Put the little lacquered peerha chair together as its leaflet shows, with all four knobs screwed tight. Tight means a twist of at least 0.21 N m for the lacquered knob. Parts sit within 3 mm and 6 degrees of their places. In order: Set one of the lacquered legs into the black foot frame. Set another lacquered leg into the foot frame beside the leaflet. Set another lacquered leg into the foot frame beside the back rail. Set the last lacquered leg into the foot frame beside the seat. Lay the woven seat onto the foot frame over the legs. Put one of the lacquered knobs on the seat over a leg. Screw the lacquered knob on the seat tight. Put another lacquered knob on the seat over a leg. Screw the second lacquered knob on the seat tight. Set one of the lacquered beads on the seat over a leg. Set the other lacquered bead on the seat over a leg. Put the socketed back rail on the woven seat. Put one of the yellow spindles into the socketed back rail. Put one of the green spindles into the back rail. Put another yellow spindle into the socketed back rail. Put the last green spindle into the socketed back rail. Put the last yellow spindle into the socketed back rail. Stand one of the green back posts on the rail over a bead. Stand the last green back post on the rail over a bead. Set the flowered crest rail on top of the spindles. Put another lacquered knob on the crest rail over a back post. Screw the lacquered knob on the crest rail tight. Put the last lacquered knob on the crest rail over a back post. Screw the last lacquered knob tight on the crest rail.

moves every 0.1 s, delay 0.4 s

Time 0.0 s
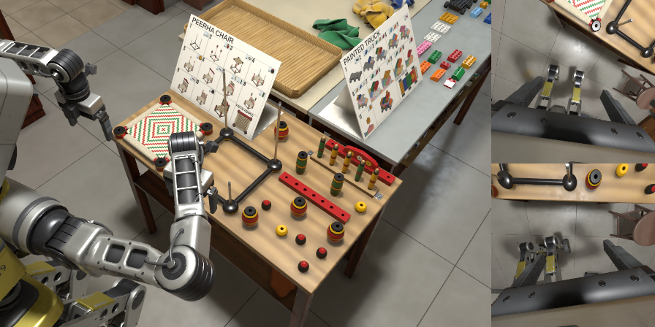C551 R469734407500600500589500455110e476684336 L400715452500600500589500455110e333672475

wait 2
R501500499
R503501499
R505501498501500501500e500505496
R506501497502499501500e499506493
R507502496502499501500e500510493
R508504496502498502500e501513493
R509505497502497502500e501513493
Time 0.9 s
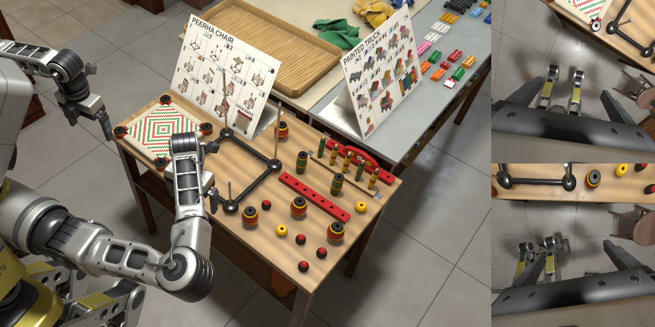C551 R470735407500600500589500455110e476685335 L400715452500600500589500455110e333672475

R509506497502497502500e502516495
R508507498502496503500e502517494
R508508499503495503500e502518497
R507509501503494502500e503519499
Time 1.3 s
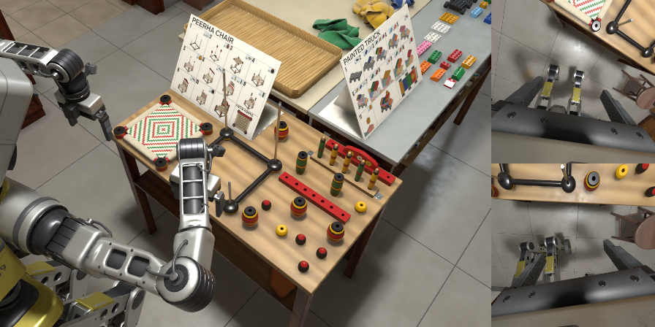C551 R474736405497600504591504458110e476690332 L400715452500600500589500455110e333672475

R505509503502492502500e505521502
R504510506502491502500e506520506
R503510508502489502500e507520508
R502509510502488501500e507518511
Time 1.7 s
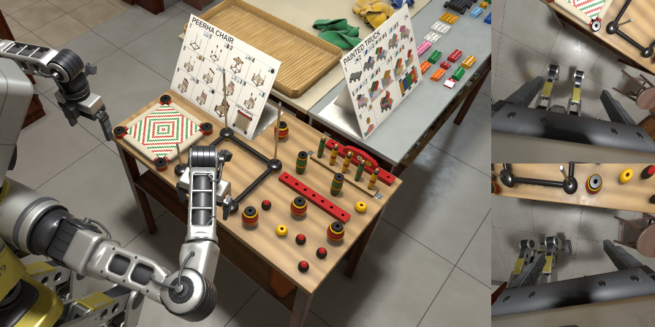C551 R477739405493599507593510465110e477698330 L400715452500600500589500455110e333672475

R500508512501488501500e507517513
R500507513501487500500e507513516 Le500499499
R500506514501486499500e506511517
R500503516501485497500e507507519
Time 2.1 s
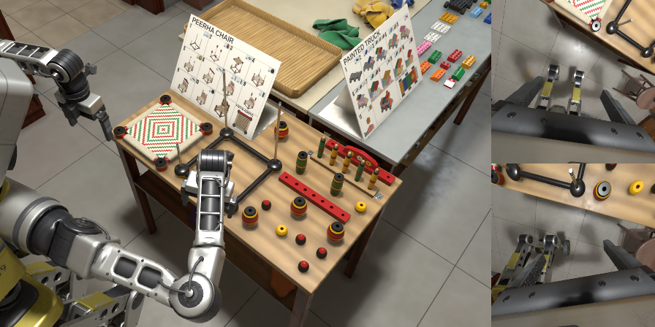C551 R478743408488599509597513480110e480706334 L400715452500600500589500455110e333672475

R499502516499486497500e507503520 Le500498500
R500501514499487496500e506500518
R501499513499488496500e505499517 Le500500499
R501499511498489496500e504496516 Le499500499
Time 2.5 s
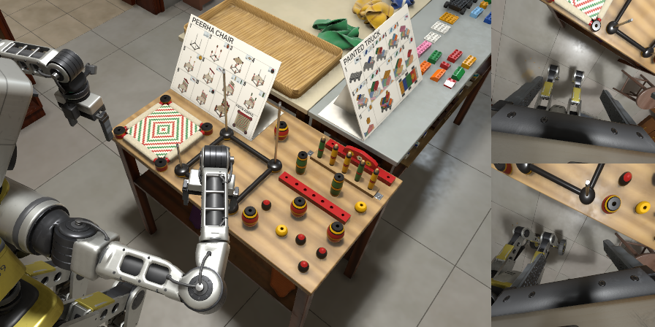C551 R478746414488599507599512500110e482711341 L400715452500600500589500455110e333671475

R501497510498490495500e504496515
R501496509499491495500e502495512 Le500501500
R501497507499492496500e501495510
R502497506499494497500e500496508
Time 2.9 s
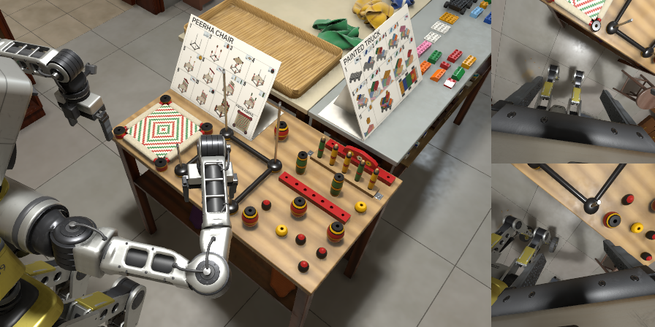C551 R478746420492600503598507517110e485710348 L400715452500600500589500455110e332671475

R502498504499496497500e500495507
R501498503499497498500
hold
hold
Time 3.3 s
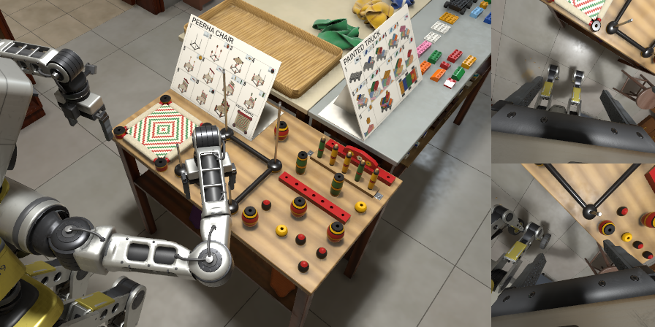C551 R479744423498600501596502529110e485708353 L400715452500600500589500455110e332671475

hold
R508500507501500500460 L499506506500497500460
R517500515503500501460 L498512513500492500460
R526499523505500502472 L496519521500488500460
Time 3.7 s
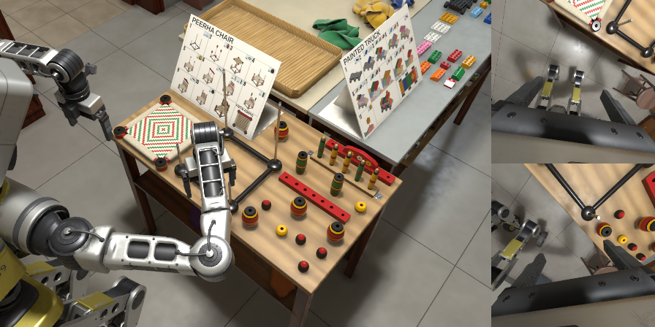C551 R479744424500600500595500531110e486707355 L400715452500600500589500455110e332671475

R532499528506500502500 L495523526500485500483
R536500532507500501500 L495526530500483500500
R537503534507500501500 L495528532500482500500
R536511533508500502500 L494528532500481500500
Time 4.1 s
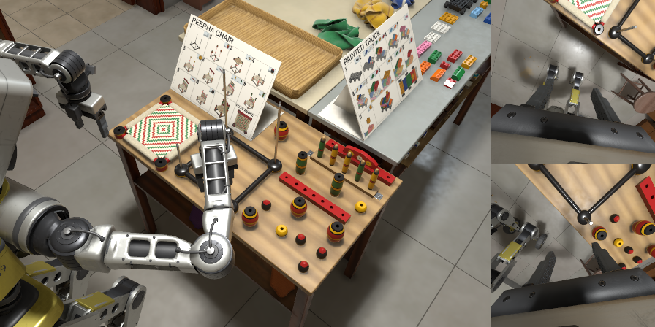C551 R486744429498600504595501531068e486708358 L399720457500600500593500464062e330673477

R533519530508500502500e500504520 L494528531500481500500
R528527525508500502500e499506516 L495526529500483500500
R522532520507500502500e498509510 L495524526500485500500
R514529513505500501500 L496518520501488500500
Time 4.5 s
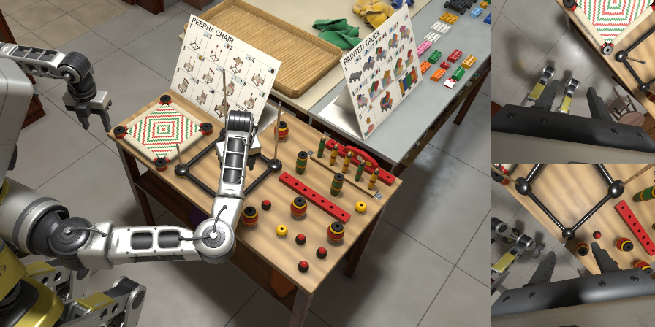C551 R501746443495599514595501532068e486709368 L397732470500600500599500490054e326679481

R508521508504500500500 L498512514501492500500
R503510503 L499505507500496499500
R501503501
hold
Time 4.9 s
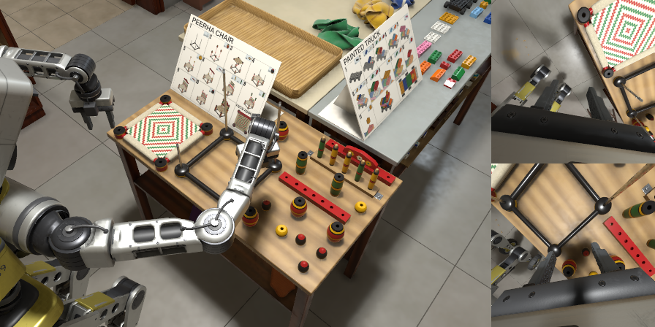C551 R510758451492597522595501532068e486712374 L395742481499600500599501513054e323684484

hold
hold
R500495500e500495500 L500495500e501494499
R500487500e500487500 L500487500e501486499
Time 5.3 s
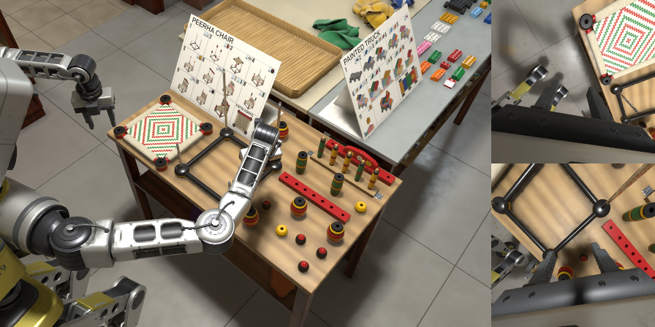C551 R511760452492597525595500532068e486713374 L394743482500600500599500516054e322685484

R500479500e500481500 L500479500e501480500
R500475500e500478500 L500475499e501477500
R500475500e500477500 L500475500e501477500
R500478500e500478500 L500477500e501478500
R500484500e500480499 L500484500e501481501
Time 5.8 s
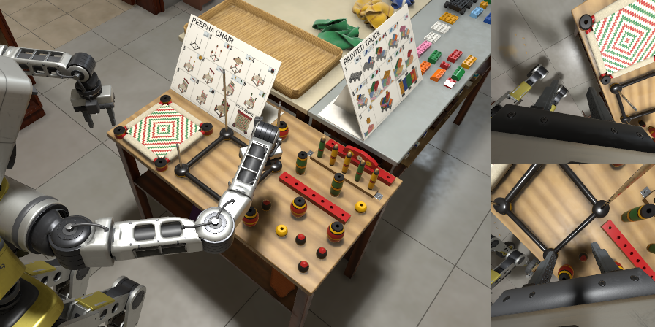C551 R511756452492597525595500532068e486708374 L394739482500600500599500516054e322680484

R500493500e500489500 L500493500
hold
hold
hold
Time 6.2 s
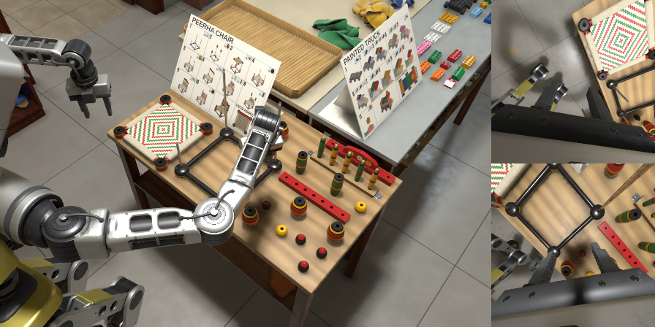C551 R511746452492597525595500532068e486699374 L394729482500600500599500516054e322671484

hold
hold
B500500496
B500500488
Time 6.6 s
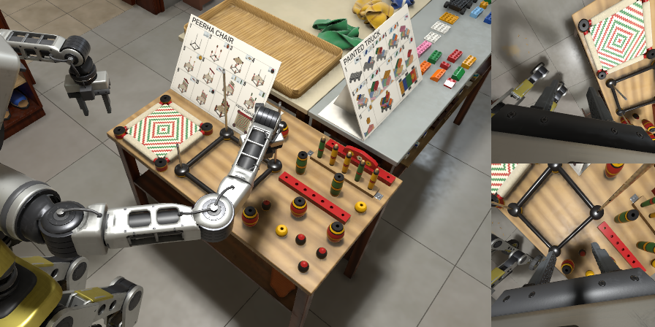C551 R511746452492597524595500532068e486698374 L394728482500600500599500516054e322670484

B500500479
R500500499 L501500499 B500500470
R500500499 B500500462
R501500499 B500500455
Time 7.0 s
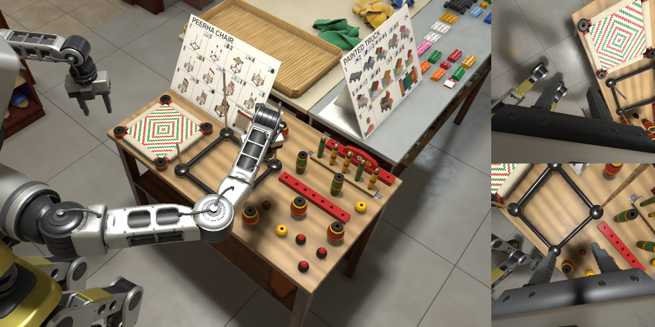C551 R512745450492597525595500530068e486698372 L396728482500600500599500515054e324670485

R501500499 B500500448
B500500441
R500500499500501500500 B500500435
B500500429
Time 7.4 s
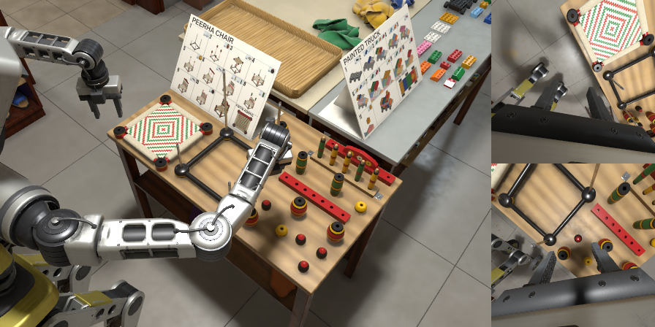C551 R519745433495597525598500520068e484698358 L407728477500600500600500504054e335670487

R500500499 B500500425
L501500499 B500500421
B500500419
B500500417
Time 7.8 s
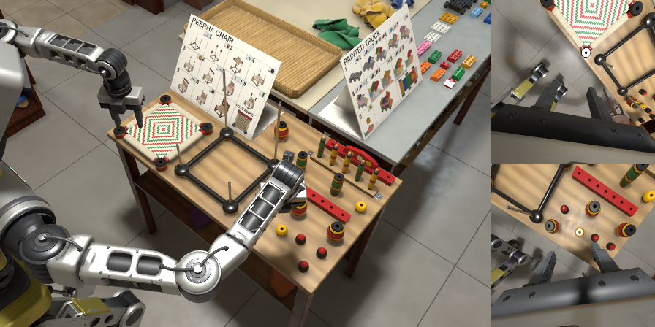C551 R527745401500597526600500500068e478698334 L425728466500600500599500485054e356670489

B500500416
B500500416
B500500417
B500500418
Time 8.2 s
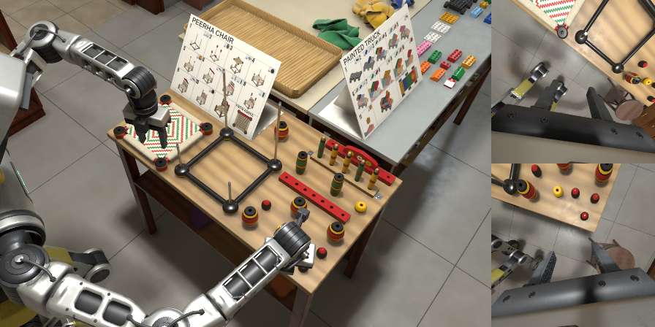C551 R527745360506597525597500477068e464698306 L444728447500600500592500462054e383670486

B500500421
B500500425
B500500430
B500500434
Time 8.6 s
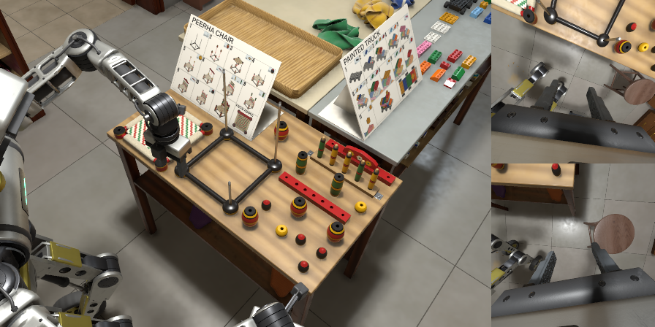C551 R517745318512597523588500453068e443698282 L458728423500600500580500440054e409670476

L500500501 B500500440
B500500447
B500500455
R501500501 B500500462
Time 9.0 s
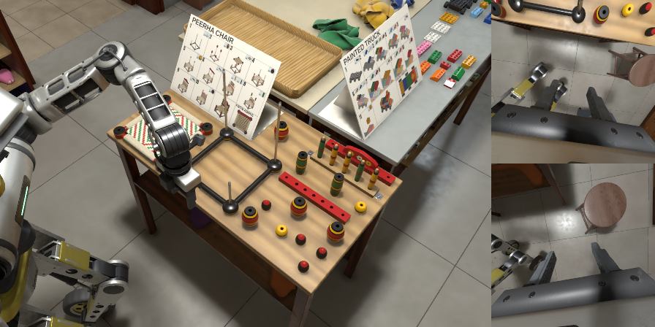C551 R501745286517597520577500436068e421698266 L465728401500600500566500425054e428670463

B500500470
L500500501 B500500479
R500500501 B500500487
R501500502500499500500 B501500495
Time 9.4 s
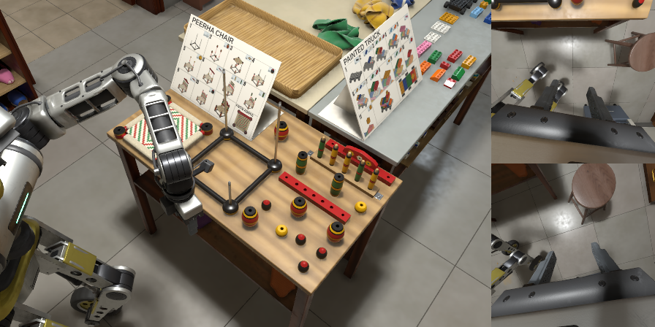C551 R487745266519597517567500426068e404698258 L467728385500600500555500416054e439670452

R501500501 B507500499
B518500501
B530500500
L502501500 B541500500
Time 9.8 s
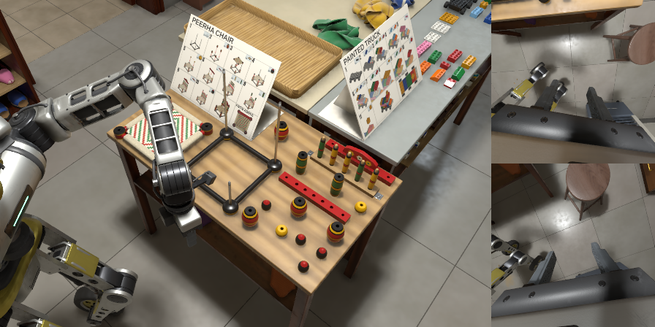C551 R482745261520597516564500423068e399698256 L467728381500600500551500414054e443670449

B550500500
B558500500
B563500499
B566500499
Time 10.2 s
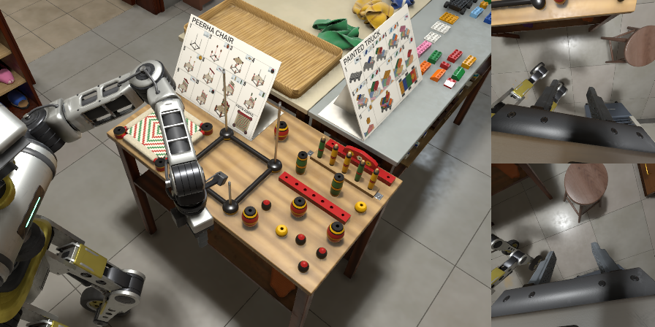C551 R493745260520597516564500423068e411698255 L479728380500600500551500414054e454670448

R500500500 L500500500 B567500500
B567500500
B565500500
B560500499
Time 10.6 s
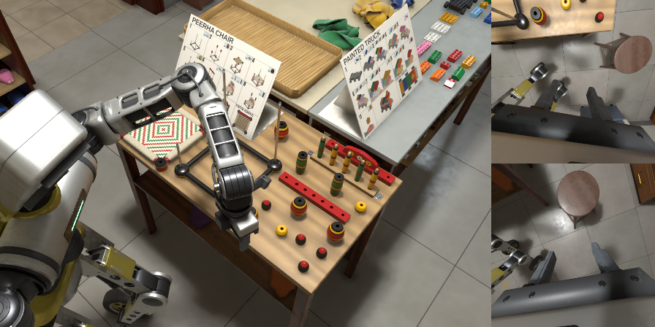C551 R519745258520597516564500423068e437698253 L505728377500600500551500414054e480670445

B553500500
B545500500
B535500500
B525500499
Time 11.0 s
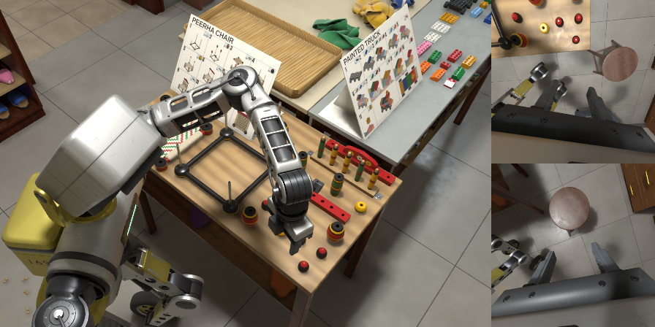C551 R547745255520597516564500423068e464698250 L533728375500600500551500414054e508670443

B513500500
B504500502
B499500506
B499500512
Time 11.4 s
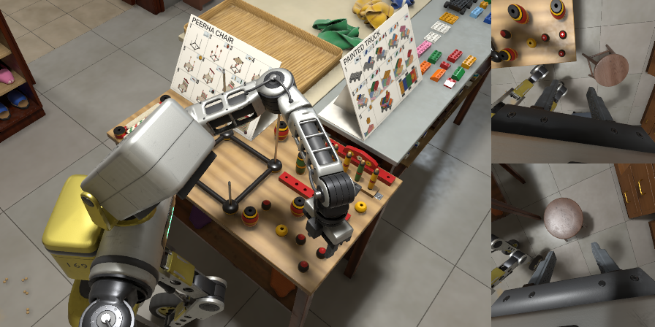C551 R563746254520597516564500423068e480698249 L549728373500600500551500414054e524670441

B500500519
B501500526
R501500501 L500500501 B501500532
B501500538
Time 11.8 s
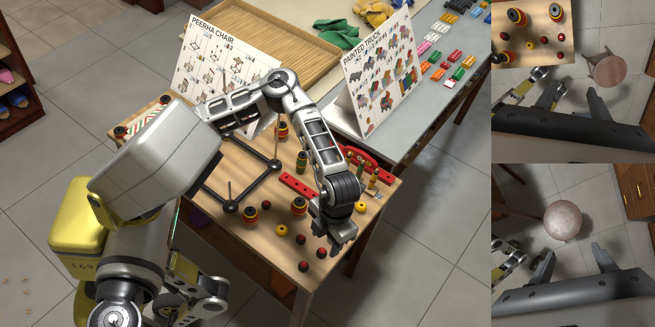C551 R565745256520597517565500424068e483698249 L549728375500600500552500415054e523670443

B500500544
B500500550
B500500556
R500500501 L500500501 B500500561
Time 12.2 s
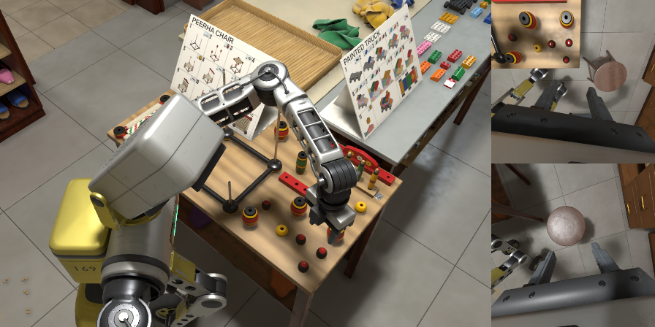C551 R576745268518597519572500431068e494698254 L548728385500600500560500420054e516670450

B500500565
B500500569
B500500573
B500500577
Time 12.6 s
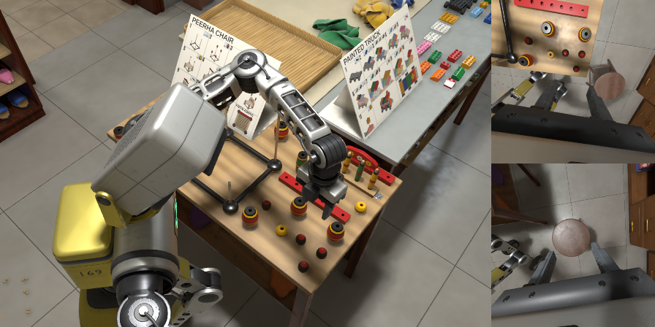C551 R591745292515597521582500443068e512698265 L544728403500600500572500431054e502670462

R500500501 B500500579
B500500582
B500500584
B500500586
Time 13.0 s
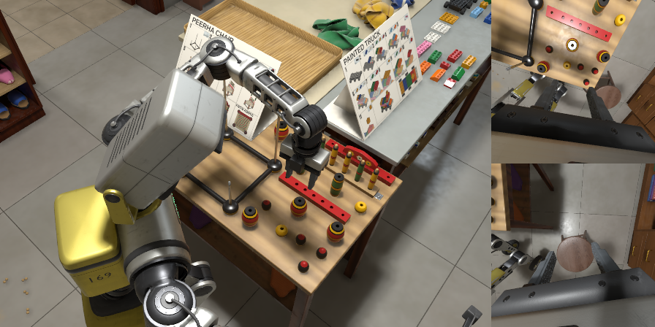C551 R604745326510597524593500462068e533698283 L535728425500600500585500448054e481670474

B500500586
B500500587
L499500500 B500500587
B500500586
